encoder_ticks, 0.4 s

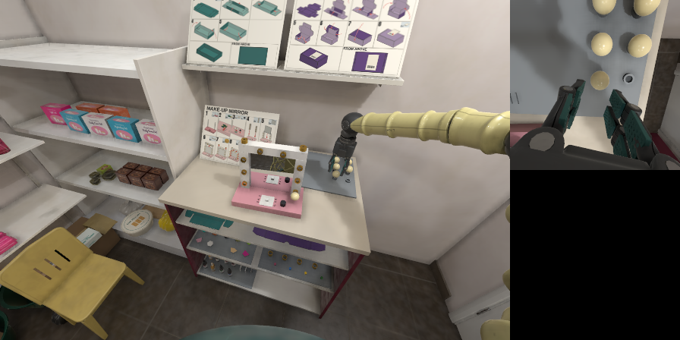R joints 110 39 49 76 115 68 56, 891 -345 90, 0 2 -100, -49 -87 -1, 43. Torso joints 677. Base. Camera 136 4 677, 78 4 -63, 5 -100 0
3302,2487,2604,2915,3352,2818,2687,43,677,0,0,2048

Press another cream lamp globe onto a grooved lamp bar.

3262,2459,2623,2810,3406,2872,2630,43,677,0,0,2048
